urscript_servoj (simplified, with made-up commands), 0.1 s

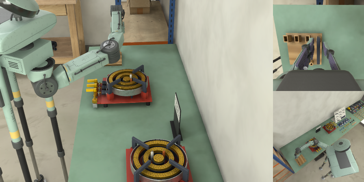R joints -51 99 -80 65 94 -86 0, 254 688 102, -14 26 -96, 88 47 0, 28. Torso joints 620. Base. Camera 1183 -987 1005, -36 75 -56, 90 43 -1
servoj([-0.8939, 1.7319, -1.3896, 1.1429, 1.6416, -1.5020, 0.0019])
rq_move(196)
set_torso([0.620])
set_base([0.000, 0.000, 0.0000])

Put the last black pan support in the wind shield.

servoj([-0.8939, 1.7307, -1.3901, 1.1441, 1.6410, -1.5015, 0.0028])
rq_move(255)
set_base([0.000, 0.000, 0.0001])
